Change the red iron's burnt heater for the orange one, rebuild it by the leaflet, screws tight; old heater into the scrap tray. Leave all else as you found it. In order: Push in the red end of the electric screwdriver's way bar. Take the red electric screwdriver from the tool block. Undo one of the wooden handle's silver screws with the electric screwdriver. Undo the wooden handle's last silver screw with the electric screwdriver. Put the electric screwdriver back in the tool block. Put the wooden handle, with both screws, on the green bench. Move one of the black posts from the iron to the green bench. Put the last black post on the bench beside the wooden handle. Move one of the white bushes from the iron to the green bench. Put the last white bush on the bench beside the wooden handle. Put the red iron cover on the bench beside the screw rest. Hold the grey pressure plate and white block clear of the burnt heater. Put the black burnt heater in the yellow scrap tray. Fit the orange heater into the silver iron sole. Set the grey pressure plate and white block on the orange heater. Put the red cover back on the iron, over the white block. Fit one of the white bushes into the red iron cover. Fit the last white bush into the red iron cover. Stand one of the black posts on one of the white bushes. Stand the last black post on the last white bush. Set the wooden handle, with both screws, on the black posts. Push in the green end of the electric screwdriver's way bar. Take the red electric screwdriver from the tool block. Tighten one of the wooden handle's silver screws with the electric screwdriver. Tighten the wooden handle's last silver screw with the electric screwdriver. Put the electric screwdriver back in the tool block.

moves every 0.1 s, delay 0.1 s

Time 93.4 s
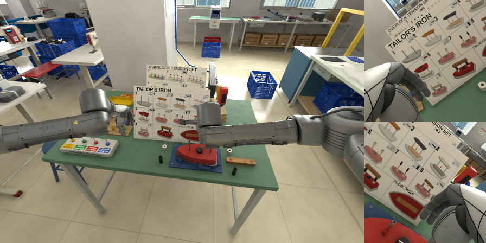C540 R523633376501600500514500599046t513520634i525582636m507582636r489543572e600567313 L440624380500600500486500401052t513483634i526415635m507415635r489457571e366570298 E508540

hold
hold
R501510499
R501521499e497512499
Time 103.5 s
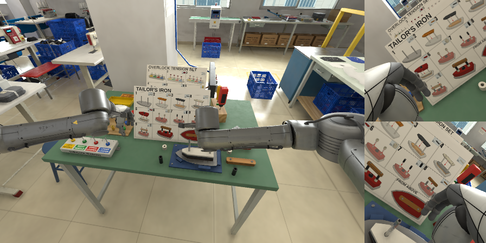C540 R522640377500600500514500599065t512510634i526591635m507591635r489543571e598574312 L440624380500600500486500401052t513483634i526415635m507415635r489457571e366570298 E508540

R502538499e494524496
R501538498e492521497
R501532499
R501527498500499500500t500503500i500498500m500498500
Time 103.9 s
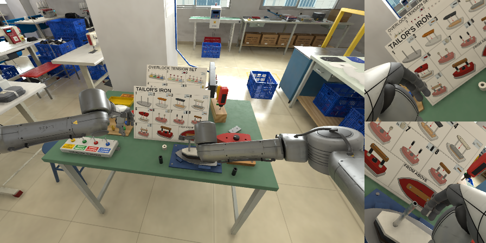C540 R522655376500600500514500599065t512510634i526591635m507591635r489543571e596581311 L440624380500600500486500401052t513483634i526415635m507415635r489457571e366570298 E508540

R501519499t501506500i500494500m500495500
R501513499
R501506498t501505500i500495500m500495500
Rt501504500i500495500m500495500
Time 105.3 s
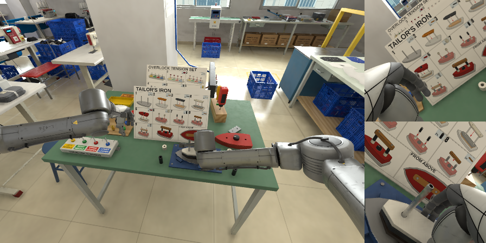C540 R522663377500600500514500599044t514521634i525581635m506581635r489544566e594587310 L440624380500600500486500401052t513483634i526415635m507415635r489457571e366570298 E508540

R501489498t502531492r500501497
R501478499t502531492r500501497
R501468499t502531492r500501497e505480505
R500461498t502531491m500485495r500501498e505476506 L502498498
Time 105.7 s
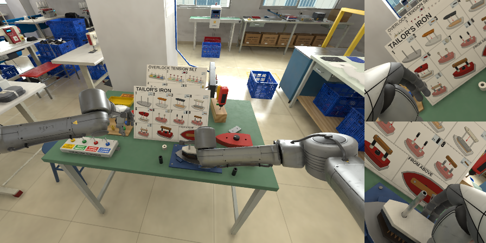C540 R522658376500600500514500599044t514520634i525581635m506581635r489545562e595585310 L440624380500600500486500401052t513483634i526415635m507415635r489457571e366570298 E508540

R500459499t502531491r500501499e503477506 L511499498
R500461499t502531492r500501499e503478505 L522501498
R502463499t502531492e503479504 L533502498
R503464499t502531491e504478503 L543503497
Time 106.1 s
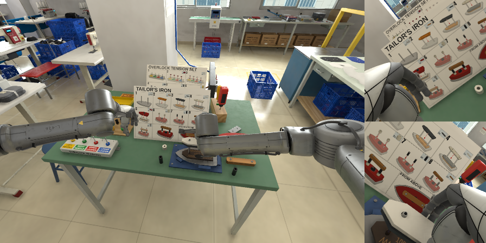C540 R522640376500600500514500599044t514521634i525581635m507581635r489546560e599573312 L448624380500600500486500401052t513483634i526415635m507415635r489457571e371573303 E508540

R510470497t502531491e509481500 L549503496
R518478495t502531491e516486495 L551504496
R530486492t502531491e525490489 L552503496
R540491489t501531491e533492483 L553503496
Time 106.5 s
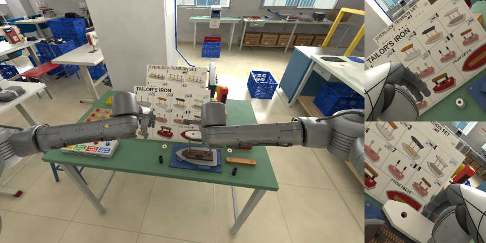C540 R529631374500600500514500599044t514521634i525581635m507581635r489546560e606567309 L470626379500600500486500401052t513483634i526415635m507415635r489457571e385581314 E508540

R548493487t501531492e538491478 L553504496
R550492487t501531492i499484497e538490475 L553503497
R551493487t501531491e539490471 L552503496
R551493487t501531491e536490470 L551504496
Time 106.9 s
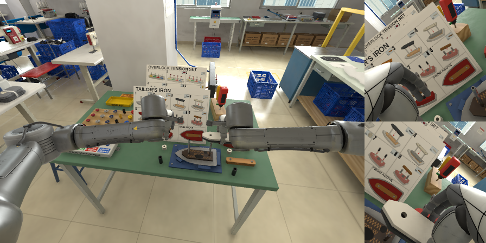C540 R550629369500600500514500599044t514520634i526581635m507581635r489546560e623563298 L492629378500600500486500401052t513483634i526415635m507415635r489457571e403587324 E508540

R551492487t501531491e534489468 L551504497
R551493486t501531491e531488467 L550505497
R550493486t501531491e529486466 L546505497
R550493487t501531491e526487466 L539504497
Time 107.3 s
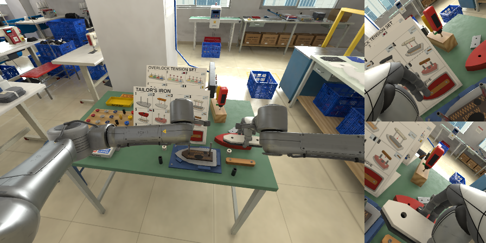C540 R572628364500600500514500599044t514521634i526581635m507581635r489546560e637559283 L513632377500600500486500401052t513483634i526415635m507415635r489457571e423591329 E508540

R550492487t501531491e524485466 L529503497
R549492487500501500500t501531491e520484466 L519501498e514501502
R544492488t501531491e516486469 L508501498e510501501
R537493489t501531491e512488474
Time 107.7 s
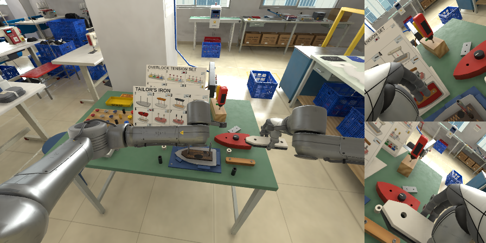C540 R593625359500600500514500599044t514521634i526581635m507581635r489546560e646552267 L522632376500600500486500401052t513483634i526415635m507415635r489457571e431591331 E508540

R528494492t501531491e508490482
R519495494t501531491
R509496497t501531491
R502498498t501531491
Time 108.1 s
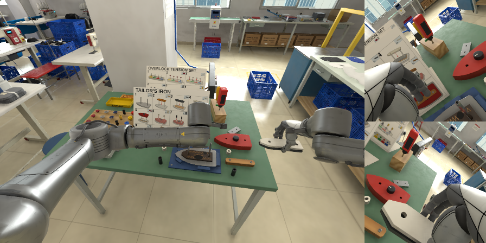C540 R602625356500600500514500599044t514520634i526581635m507581635r489546560e649550261 L523634377500600500486500401052t513483634i526415635m507415635r489457571e431592331 E508540

Rt501531491
Rt501531491
Rt501531491
Rt501531491
R498497499t501531491 L498498499
R497497499t501531491 L497498499
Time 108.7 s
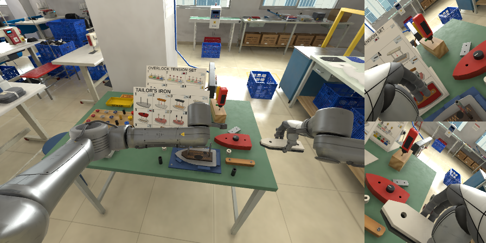C540 R603625356500600500514500599044t514521634i526581635m507581635r489546560e649550260 L523634377500600500486500401052t513483634i526415635m507415635r489457571e431592331 E508540

Rt501531491
Rt501531491
Rt501531491
Rt501531491
Rt501531491 L499503498
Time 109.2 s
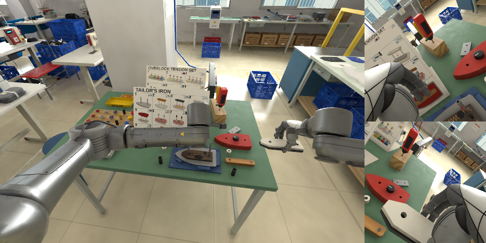C540 R602625356500600500514500599044t514521634i526581635m507581635r489546560e649550261 L522634377500600500486500401052t513483634i526415635m507415635r489457571e431592331 E508540

Rt501531491 L498512498
Rt501531491 L498522499
Rt501531491 L498530499
Rt501531491 L498537499
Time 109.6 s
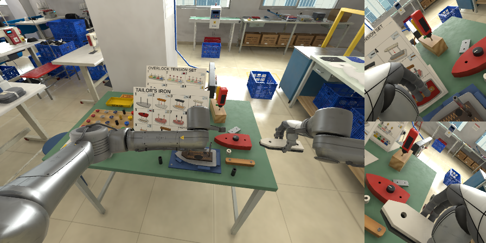C540 R602625356500600500514500599044t514521634i526581635m507581635r489546560e649550261 L522641377500600500486500401052t513483634i526415635m507415635r489457571e431597328 E508540

Rt501531491 L499539499e503517491
Rt501531491 L499537498e504515492
Rt501531491 L499532498e504514493
Rt501531491 L498526499t501495500i500503500m500502500
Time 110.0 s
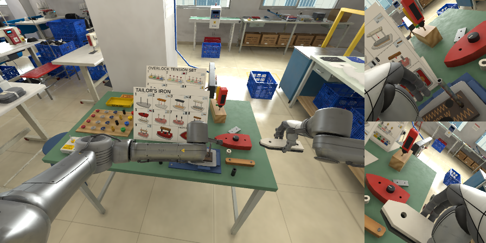C540 R602625356500600500514500599044t514521634i526581635m507581635r489546560e649550261 L522657376499600500486500401052t513483634i526415635m507415635r489457571e432604325 E508540

Rt501531491 L498517499t501493500i500505500m500505500
R498496499t501531491 L499511498i500505500
Rt501531491 Lt501495500i500505500m500505500
Rt501531491 Li500505500m500505500
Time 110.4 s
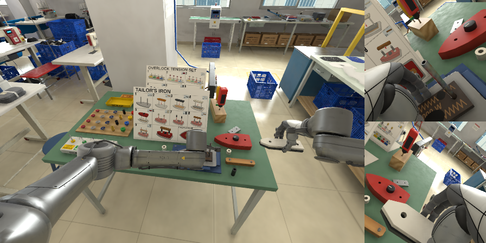C540 R602625357500600500514500599044t514521634i526581635m507581635r489546560e649550261 L522664377500600500486500401042t514478634i526420636m507419635r489457571e433606324 E508540

Rt501531491 Lt501495500i499506500
Rt501531491 Lt501495500i499506500m500505500
Rt501531491 Lt500499500i500506500m500499500
Rt501531491 Li500507500m500499500
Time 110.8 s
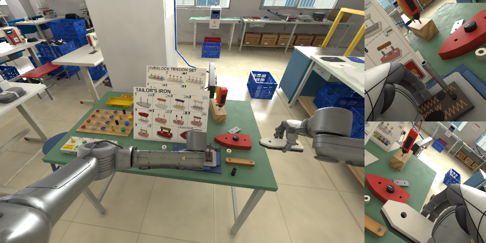C540 R602625357500600500514500599044t514521634i526581635m507581635r489546560e649550261 L522664377500600501486501401039t514478635i526424636m507421636r489457571e433606324 E508540

Rt501531491 Lt501494499i500504499m500502499
Rt501531491 Lt502482496i499509497m500509498r500500498
Rt501531491 Lt503470492i498515496m500514496r500500497
Rt501531491 Lt504465489i498518495m499516495r500500497
Rt501531491 Lt504465489r500500497
Rt500531491 Lt504465489r500500497
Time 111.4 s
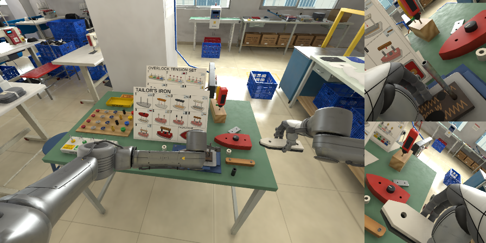C540 R602625357500600500514500599044t514521634i526581635m507581635r489546560e649550261 L522664377500600501486501401038t514477635i526424636m507421636r489456568e433606324 E508540

Rt500531491 Lt504465489r500500497
Rt500531491 Lt504465489r500499497
Rt500531491 Lt504465489r500499497
Rt500531491 Lt504465489r500499497
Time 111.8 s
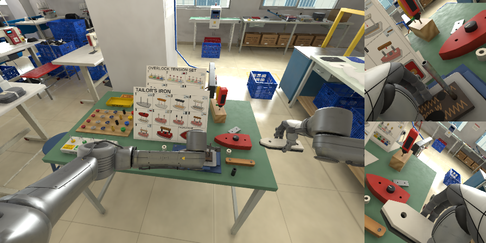C540 R602625357500600500514500599044t514521634i526581635m507581635r489546560e649550261 L522664377500600501486501401038t514477635i526424636m507421636r489456564e433606324 E508540

Rt500531491 Lt504465488r500499498
Rt500531491 Lt504465488
Rt500531491 Lt504465489r500498499
Rt500531491 Lt504465489
Rt500531491 Lt504465488
Rt500531491 Lt504465488
